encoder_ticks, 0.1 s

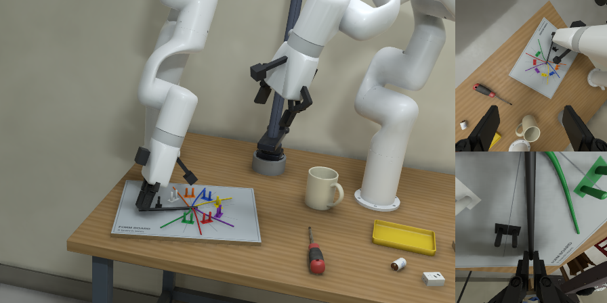R joints -70 -17 97 156 -10 10 -87, 430 -208 850, 33 -18 -93, 79 60 16, 6. L joints 35 -22 -2 128 14 64 -10, 384 73 1122, 4 -31 -95, -61 -76 22, 89. Camera 1639 330 1556, -89 -25 -39, -31 95 9
1249,1853,3153,3827,1940,2159,1056,6,2441,1793,2020,3501,2209,2771,1933,89

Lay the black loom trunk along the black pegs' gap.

1396,1782,3057,3830,1953,2208,1107,0,2441,1793,2020,3502,2209,2770,1933,89
